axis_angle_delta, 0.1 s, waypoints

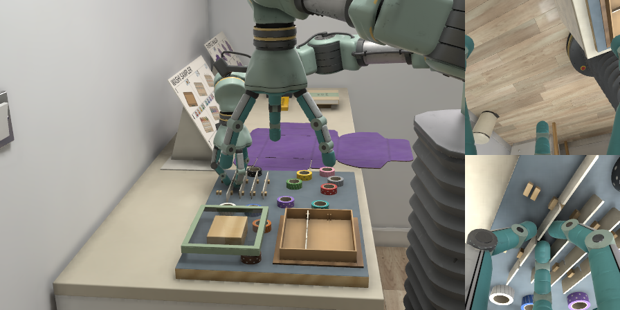R 603 -278 44, 0 0 -100, -99 10 0, 16, tips 0 -16 146, 14 8 147, -14 8 146. L 509 286 309, 0 0 -100, 0 -100 0, 142, tips 0 82 147, 71 -41 147, -71 -41 147. Base. Camera 529 1103 578, 5 -95 -32, -100 -4 -4

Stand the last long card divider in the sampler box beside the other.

right position: 0.0 0.0 0.0; gripper: 1.6; thumb: 0.0 -0.1 0.1; index: 0.0 0.1 0.0; middle: 0.0 0.1 0.0
left position: 0.0 0.1 0.0; rotation: 0.14 -0.99 -0.08 0.1
base: 0.0 0.0 0.0
